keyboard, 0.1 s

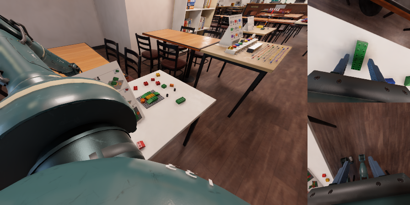R 413 163 76, 0 100 0, 67 -1 -74, 54. L -425 461 511, 0 100 0, 67 -1 75, 53. Base. Head 50 44. Camera 504, 0 69 72, 100 0 0

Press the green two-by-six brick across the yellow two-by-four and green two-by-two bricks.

L> d1 f5
